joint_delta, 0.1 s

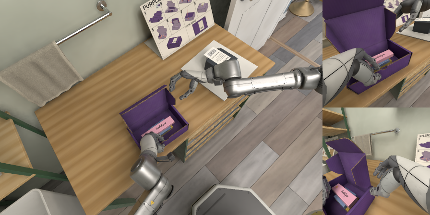R joints 40 55 -56 106 47 -18 66, 683 -119 934, 5 72 -69, 95 18 25, 39, tips 14 23 134, 25 78 135, 6 79 135, -11 79 132. L joints 41 49 -65 121 27 -55 81, 570 68 860, -8 -38 -92, -98 21 0, 0, tips 17 -42 133, 27 -56 135, 3 -53 135, -12 -51 129. Torso joints 734. Base. Camera 365 145 1627, 40 -21 -89, -62 -78 -9

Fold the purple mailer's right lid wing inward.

R500499501500499498501501t500500500i500500500m500500500r500500500 L505509497497518519481500t493468484i495512494m503509495r500503499 B500500500
